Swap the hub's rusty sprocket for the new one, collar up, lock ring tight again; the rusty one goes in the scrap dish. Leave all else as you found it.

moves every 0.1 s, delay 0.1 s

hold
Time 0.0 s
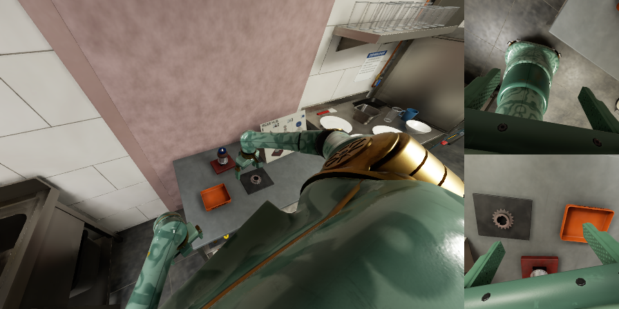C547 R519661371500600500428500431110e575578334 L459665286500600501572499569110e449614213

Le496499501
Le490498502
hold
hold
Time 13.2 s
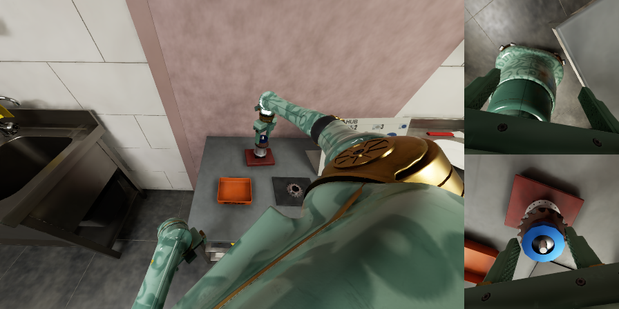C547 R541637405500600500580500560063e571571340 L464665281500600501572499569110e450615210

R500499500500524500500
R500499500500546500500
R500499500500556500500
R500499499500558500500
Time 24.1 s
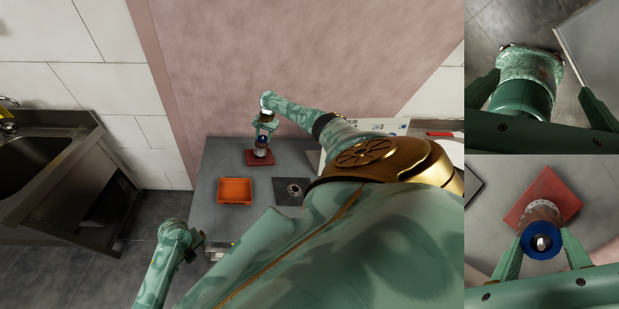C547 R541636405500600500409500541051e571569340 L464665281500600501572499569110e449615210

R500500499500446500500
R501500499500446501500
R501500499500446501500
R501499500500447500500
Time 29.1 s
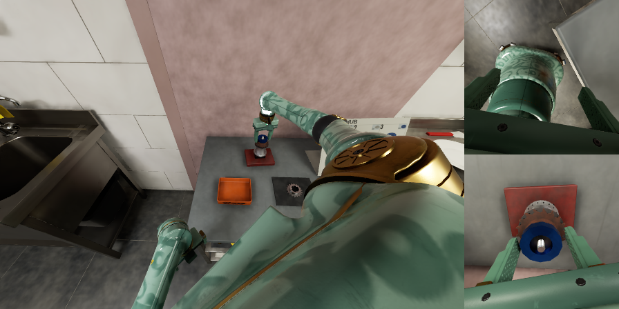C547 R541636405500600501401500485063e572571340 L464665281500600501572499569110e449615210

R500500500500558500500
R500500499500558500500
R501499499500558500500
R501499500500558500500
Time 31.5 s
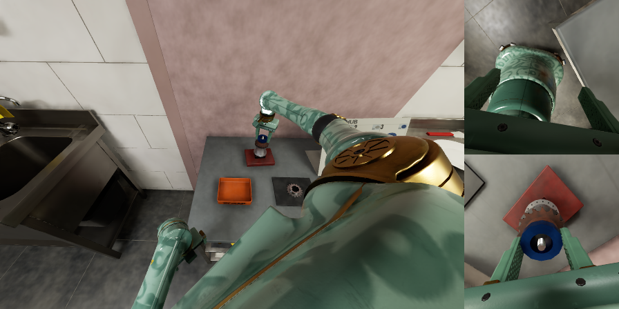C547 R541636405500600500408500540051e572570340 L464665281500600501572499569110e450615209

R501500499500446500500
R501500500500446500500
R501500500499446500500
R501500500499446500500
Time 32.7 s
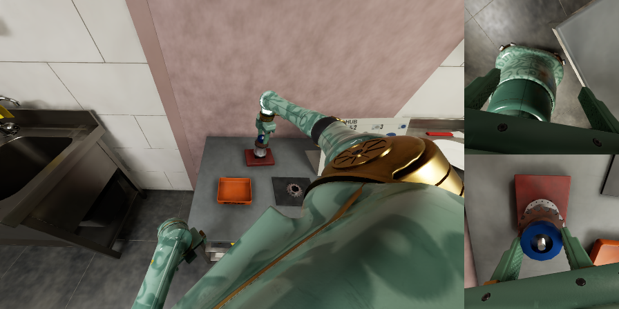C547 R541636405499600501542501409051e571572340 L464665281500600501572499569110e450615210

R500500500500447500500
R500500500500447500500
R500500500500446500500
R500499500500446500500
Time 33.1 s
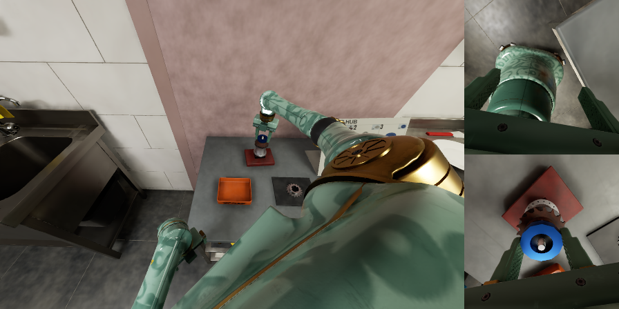C547 R541636405499600500594501467051e571572339 L464665281500600501572499569110e449615210

R500500500500447500500
R500500500500447500500
R500500500500447500500
R500500500500459500500
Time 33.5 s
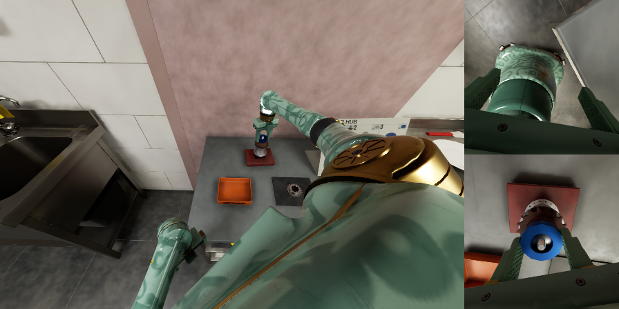C547 R541636405499600500589501545051e570573339 L464665281500600501572499569110e449615210

R499500500500480500500
hold
R499500500500499500500
hold
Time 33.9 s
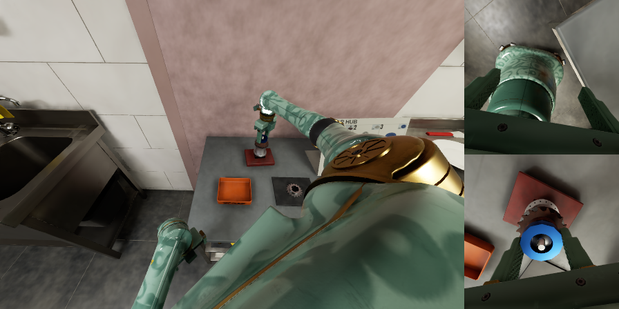C547 R541636405500600500574501568051e570573339 L463665281500600501572499569110e449615210

hold
R499500499500500500512
hold
hold
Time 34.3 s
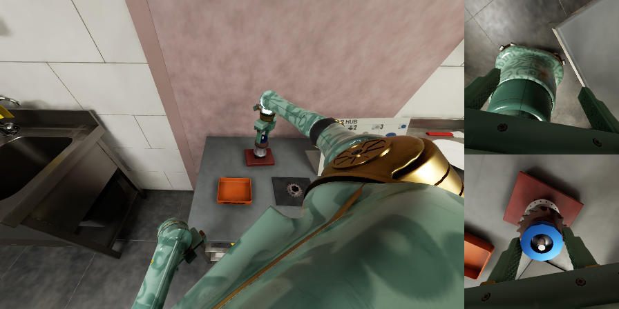C547 R541636405499600500573501568063e570573339 L464665281500600501572499569110e449615210

hold
R501499500500514500500
R501499500500537500500
R500499500500552499500
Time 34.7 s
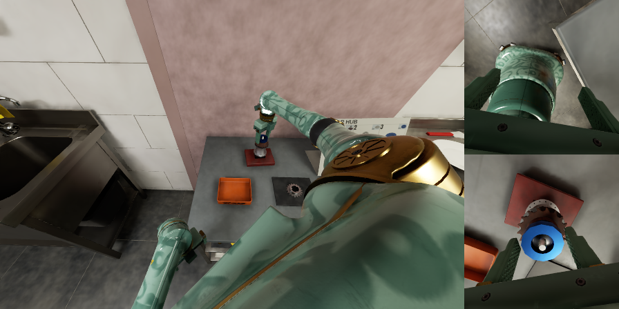C547 R541636405499600500583501556063e570573339 L464665281500600501572499569110e449615210

R500500500500557499500
R500500500500558500500
R500499500500558500500
R501499499500558500500
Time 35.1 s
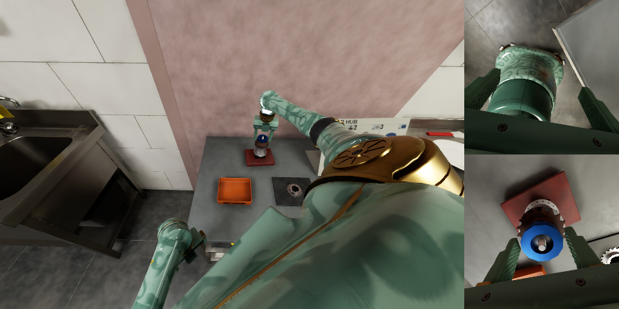C547 R541636405499600500597500474063e570572339 L464665281500600501572499569110e450615210

R500499499500559499500
R500499500500558499500
R500499500500558500500
R501499500500558500500
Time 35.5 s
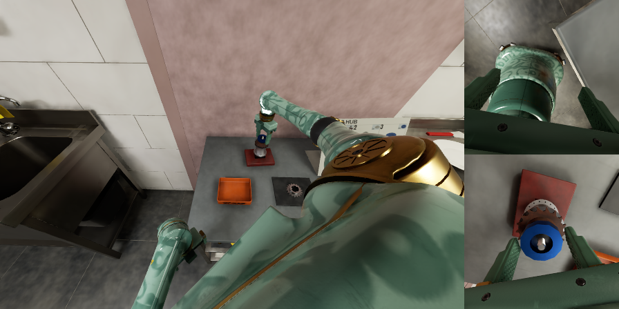C547 R541636405500600500552500415063e571572340 L464665281500600501572499569110e449615210

R501500499500558500500
R500500499500558500500
R500499499500558500500
R500499500500558500500
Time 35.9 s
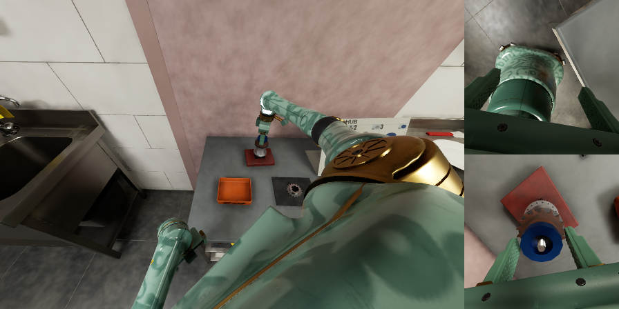C547 R541636405500600500458500409063e571572339 L464665281500600501572499569110e449615210

R500500500500558500500
R499500499500558500500
R500499499500558500500
R500499500500558500500
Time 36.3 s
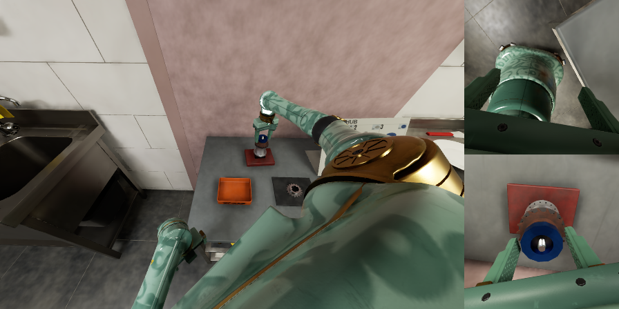C547 R541636405500600500403500474063e572571340 L464665281500600501572499569110e449615210

R500499500500558500500
R500500499500558500500
R500500499500558500500
R500499500500558500500
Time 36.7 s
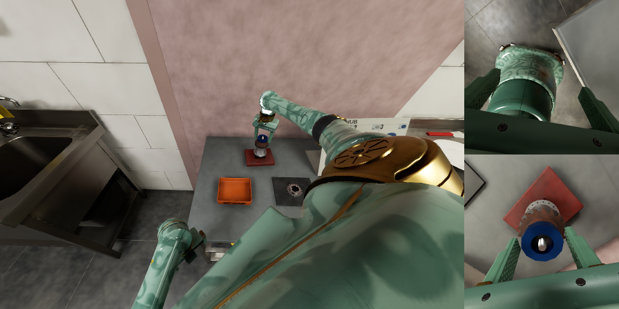C547 R541636405500600500418500557063e572570340 L464665281500600501572499569110e449615210

R501499500500558500500
R501499499500545500500
R500499499500522500500
hold
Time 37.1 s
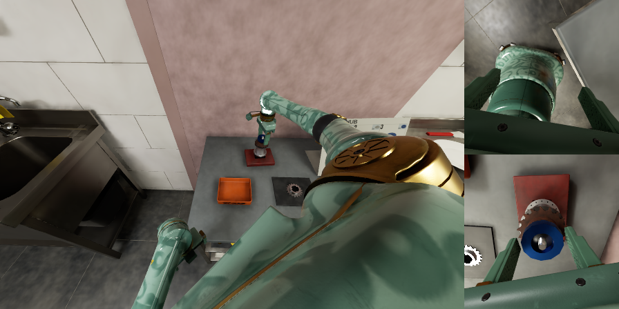C547 R541636405500600500477500597063e572570340 L464665281500600501572499569110e449615210

hold
R500500500
R500500500500499500460
R500499500500500500460
R500499500500500500460
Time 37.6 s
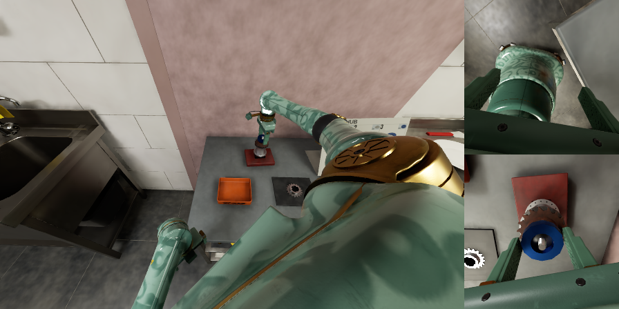C547 R541636405500600500478500598058e572570340 L464665281500600501572499569110e449615210

R500499499500500500490
R500499499500488500490
R500499499500466500490
R500499499500451500500
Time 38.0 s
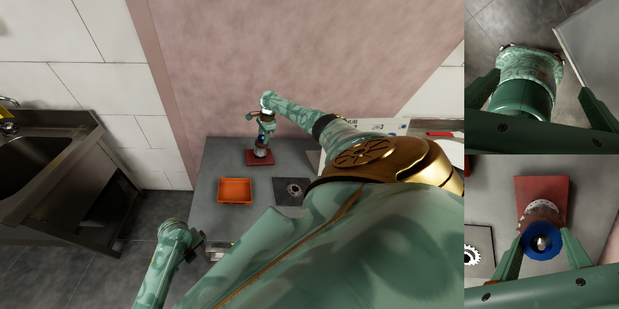C547 R541636405500600500472500596051e571570340 L464665281500600501572499569110e449615210

R500499499500447500500
R500499499500447500500
R500499499500447500500
R500499499500446500500
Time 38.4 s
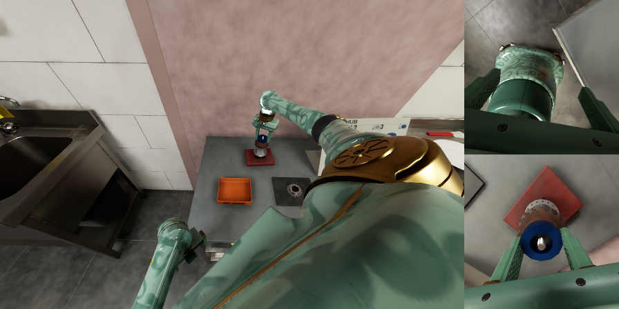C547 R541636405500600500409500541051e571571340 L464665281500600501572499569110e449615209

R500500499500446500500
R500500499500446500500
R500500499500447500500
R501500499499447500500
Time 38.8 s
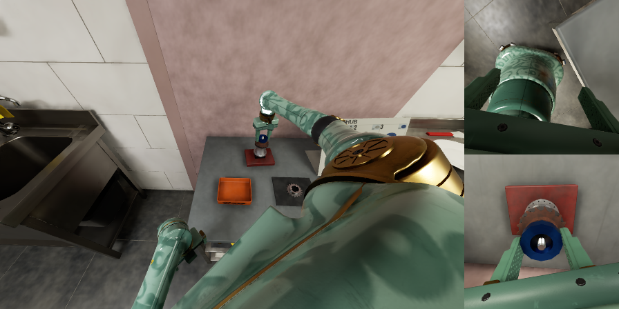C547 R541636405500600501404501472051e571571340 L464665281500600501572499569110e450615210

R501500499499446500500
R501500500500447500500
R500500500500447500500
R501500500500446500500
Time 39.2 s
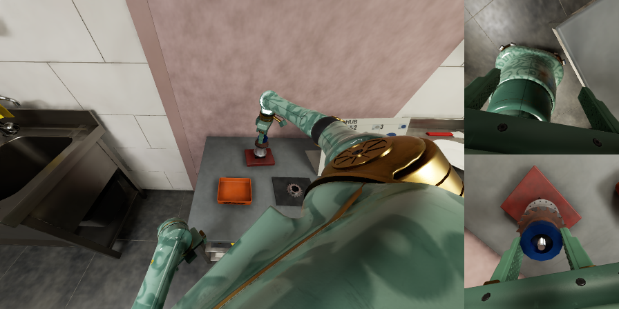C547 R541636405500600501453501412051e571572340 L464665281500600501572499569110e450615210

R500500500500446500500
R500499500500447500500
R500500500500447500500
R500500500500446500500
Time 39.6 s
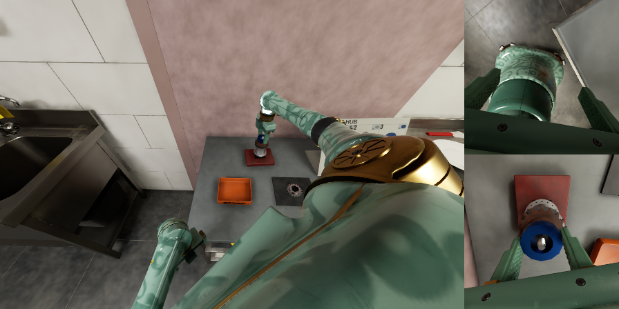C547 R541636405499600501540501409051e571572339 L464665281500600501572499569110e449615210

R500500500500447500500
R500500500500447500500
R500500500500446500500
R500500500500447500500
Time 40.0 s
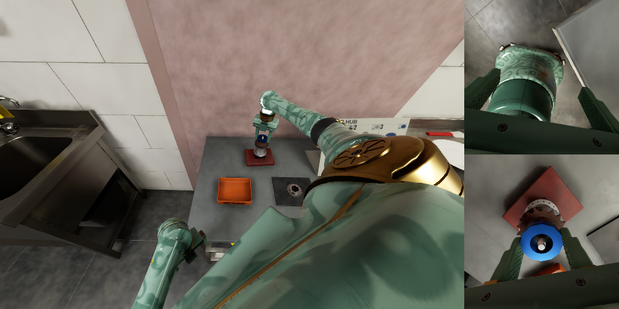C547 R541636405499600500594501466051e571572339 L464665281500600501572499569110e449615210

R500500500500447500500
R500500500500459500500
R500500500500480500500
R500499500
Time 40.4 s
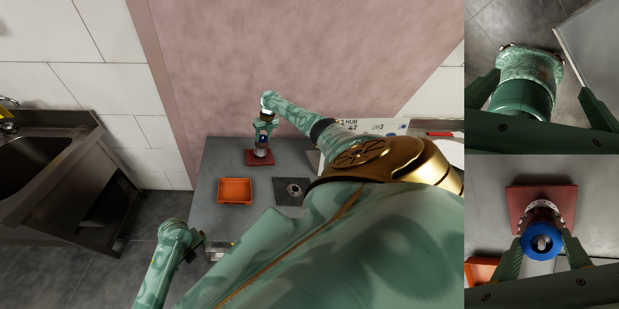C547 R541636405499600500596501528051e570573339 L464665281500600501572499569110e449615210

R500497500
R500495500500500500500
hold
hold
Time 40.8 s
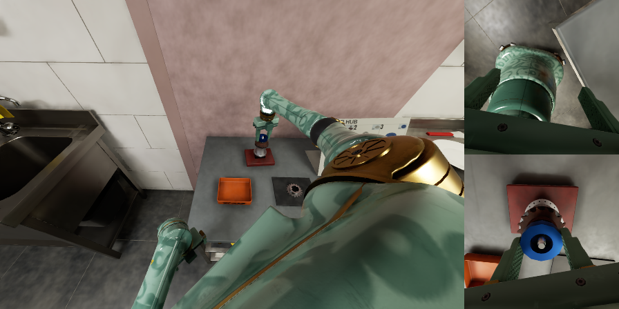C547 R541635405499600500595501532051e571572339 L464665281500600501572499569110e449615210

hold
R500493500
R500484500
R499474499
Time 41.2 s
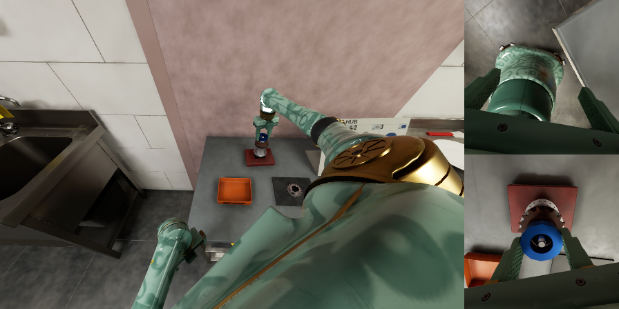C547 R541633405500600500595500532052e571572339 L464665281500600501572499569110e449615210

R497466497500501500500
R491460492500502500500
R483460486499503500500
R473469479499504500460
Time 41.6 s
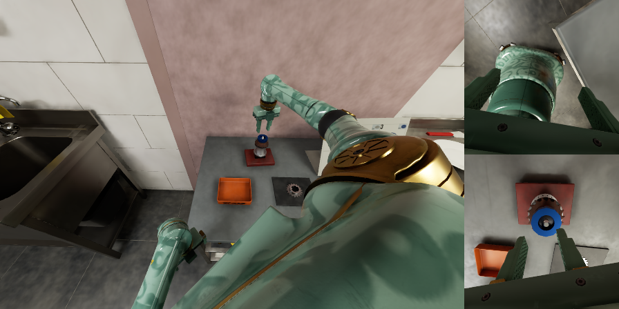C547 R538618403500600501595500530041e575567340 L464665281500600501572499569110e449615210

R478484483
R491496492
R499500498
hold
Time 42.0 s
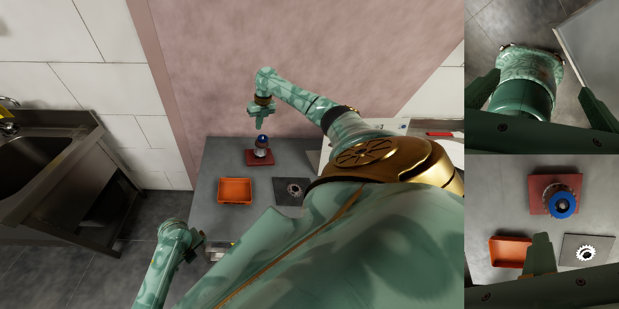C547 R531612398500600500596500528000e576564341 L464665281500600501572499569110e450615210

hold
R500499499500500500540
R500499500500500500540
R500500500500500500540
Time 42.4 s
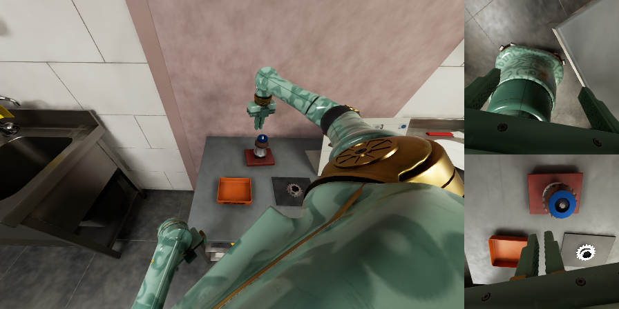C547 R531612397500600500596500528025e576564341 L464665281500600501572499569110e450615210

R500500500500500500535
hold
R500499499
R501500500
R506501504
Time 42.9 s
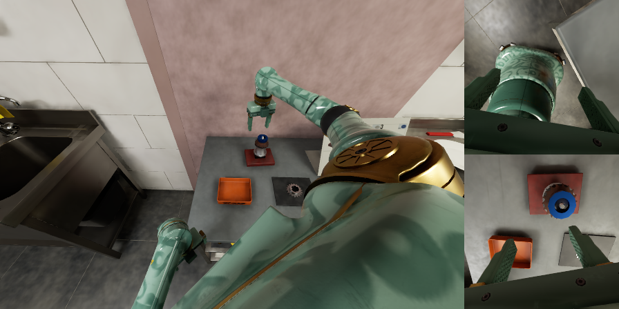C547 R531612398500600500596500528074e576564341 L464665281500600501572499569110e449615210

R511503508500499500500
R517511512500498499500
R519521514500497499500
R516532512500497500500
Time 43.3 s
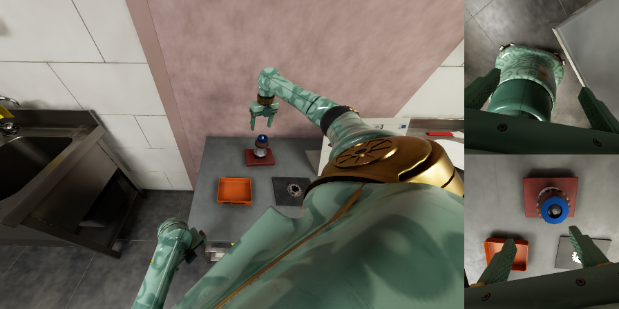C547 R536614401500600500596500529074e575565341 L464665281500600501572499569110e449615210

R511539508501497500500
R506537503501497500500
R502530501
R501521500
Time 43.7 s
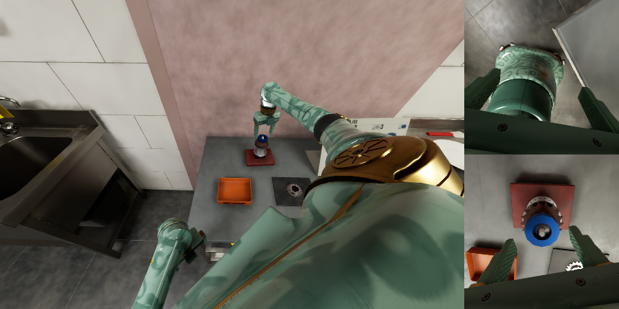C547 R541629405500600499594500533074e572570340 L464665281500600501572499569110e449615210

R500513499
R500506499
hold
hold
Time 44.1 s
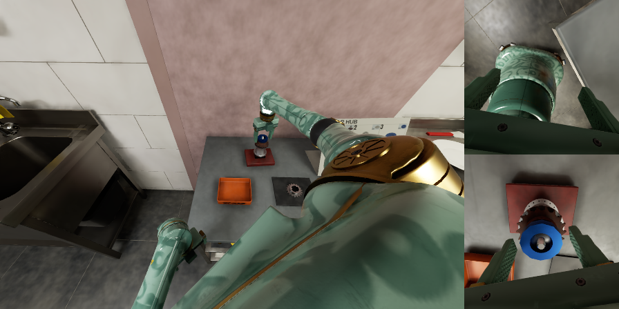C547 R541636405500600500594500534074e571573339 L464665281500600501572499569110e449615210

hold
hold
R500499500500500500460
R500499500500500500460
R500500500500500500460
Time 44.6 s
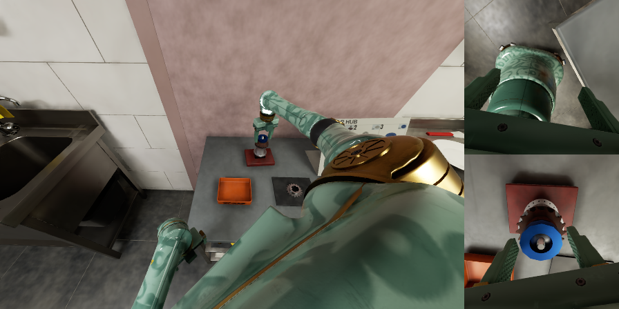C547 R541636405500600500594500534069e571573339 L464665281500600501572499569110e449615210

R500500500500500500490
R500499500500500500490
R500497500500500500490
R500495500
R500494500
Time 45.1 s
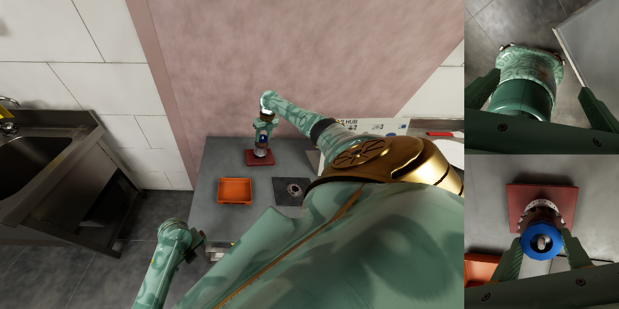C547 R541636405500600500594500534051e571573339 L464665281500600501572499569110e449615210

hold
hold
hold
hold
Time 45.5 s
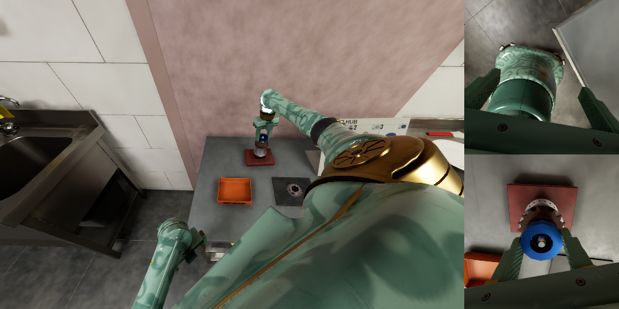C547 R541634405500600500594500534051e571572339 L464665281500600501572499569110e449615210

hold
hold
hold
R500498499
R500493499
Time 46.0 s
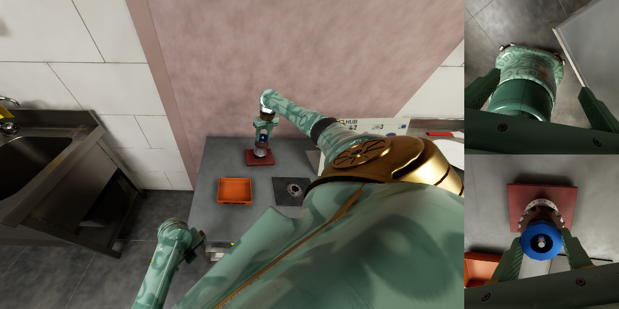C547 R541634405500600500594500534051e571572339 L464665281500600501572499569110e449615210

R501486499
R501479499
R500476496
R502480485500501500500
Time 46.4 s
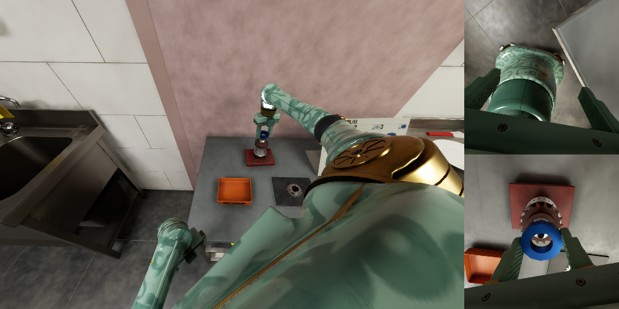C547 R541628404500600500594500534051e573570339 L464665281500600501572499569110e449615210

R505487473500502500500
R508497460499503501500
R509504451499504501500
R508510449499505500500
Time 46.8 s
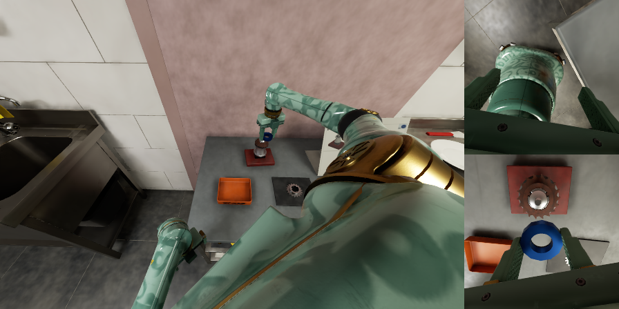C547 R543624391500600501595500531051e586563335 L464665281500600501572499569110e449615210

R504513451498505500500
R494515458498505501500
R485516469499506501500
R474517485499506500500
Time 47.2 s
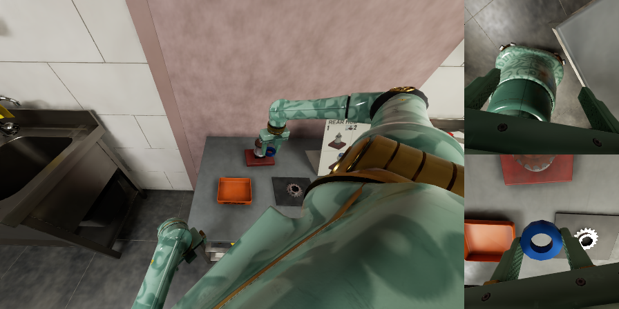C547 R544629374500600500597500524051e596548332 L464665281500600501572499569110e449615210

R464517499500507500500
R457517511500507500500
R454518517501507500500
R457524518501507500500
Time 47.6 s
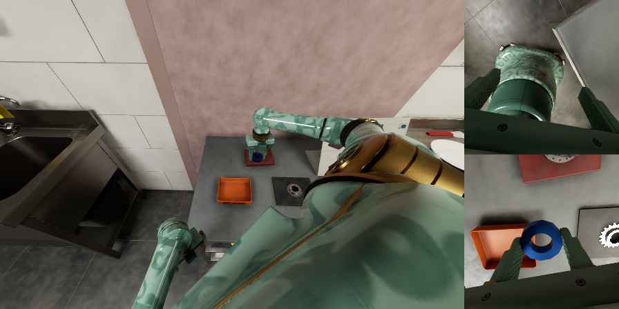C547 R527638373500600499599500513051e588568332 L463665281500600501572499569110e449615210

R463532516501507500500
R472540512501506500500
R480545509501504500500
R488546506502504501500
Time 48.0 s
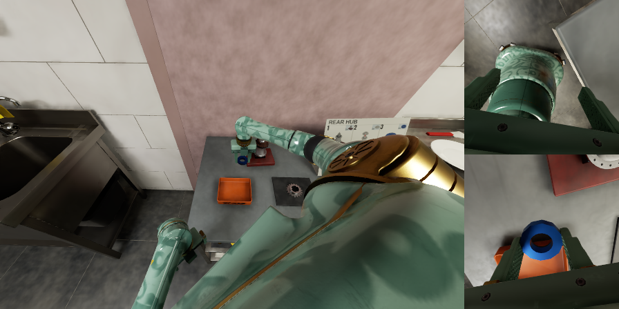C547 R513653379500600498600500504051e568584333 L464665281500600501572499569110e450615210

R493544504502503501500
R498534501501502500500
R500524500
R501517500
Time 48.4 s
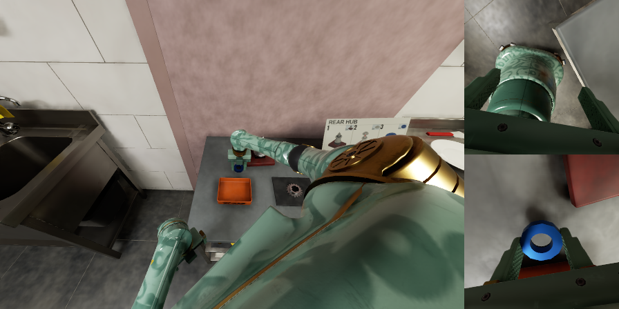C547 R510668381500600499600500500051e557591331 L464665281500600501572499569110e449615210

R501512500
R501506500
hold
hold
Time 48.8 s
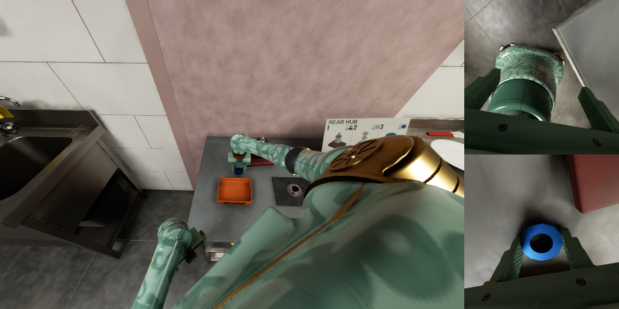C547 R510674381500600500600500500051e554593330 L464665281500600501572499569110e450615210

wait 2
R501501500
R500503500
R500499500
hold
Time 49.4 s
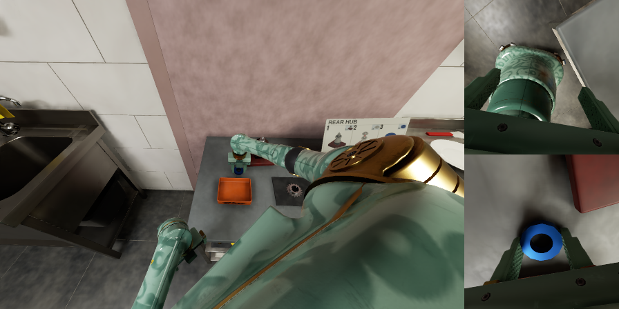C547 R510674381500600500600500500051e554593330 L464665282500600501572499569110e449615210

hold
hold
hold
hold
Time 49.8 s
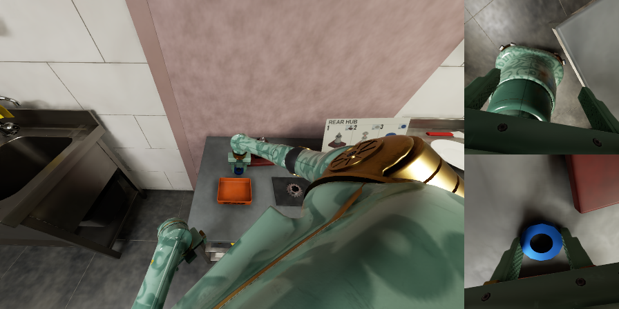C547 R510674381500600500600500500051e554593330 L464665281500600501572499569110e449615210

R500500500500500500517
hold
hold
hold
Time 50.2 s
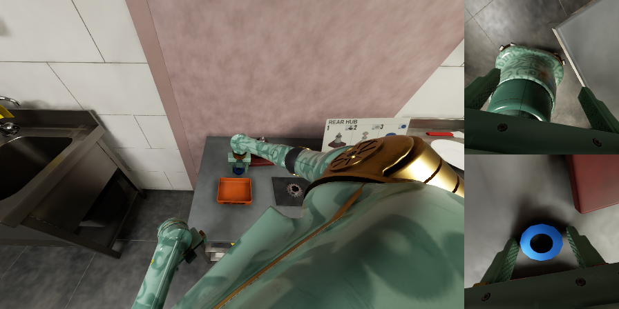C547 R510674381500600500600500500068e554593330 L464665281500600501572499569110e449615210

R501498500
R501492500501500500500
R501483500501501500508
R505471503500504500500
R511463508500507500500
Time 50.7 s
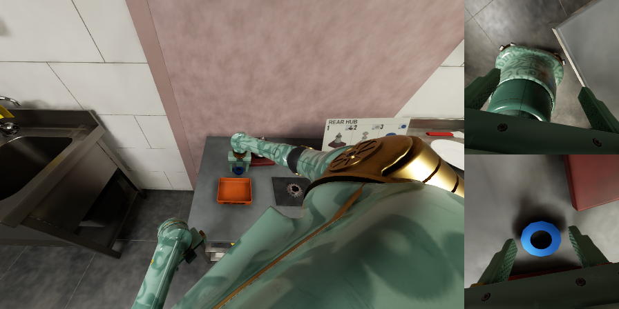C547 R510671381500600501600500500073e557592330 L464665281500600501572499569110e450615210

R518460513500511500500
R524461518499516500500
R527463521499521500500
R529464522499524500500
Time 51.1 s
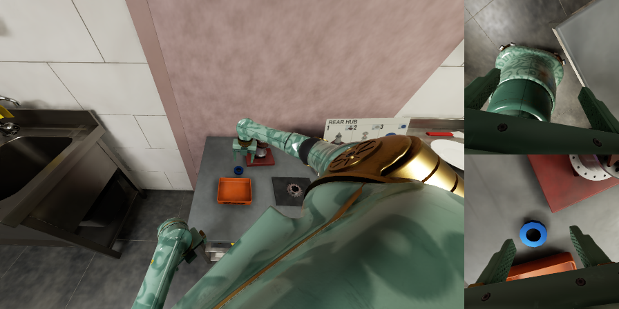C547 R516656385500600501599500486076e566585334 L464665281500600501572499569110e449615210

R530465522500524500500
R530466523500523500500
R530469523500519500500
R529475522500514499500
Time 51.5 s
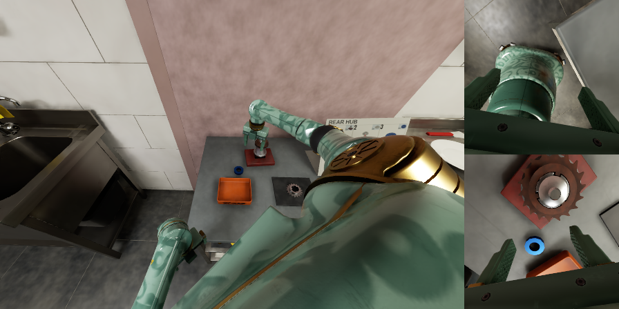C547 R530639396500600501586501450076e572576337 L464665281500600501572499569110e449615210

R524487518500509499500
R517500513500506500500
R509512507
R503519502500501500500
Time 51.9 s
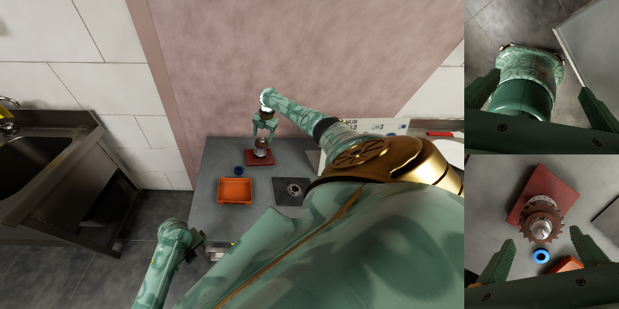C547 R540633404500600500577500436076e572572339 L464665281500600501572499569110e449615210

R501519500
R500513499
R500506500
hold
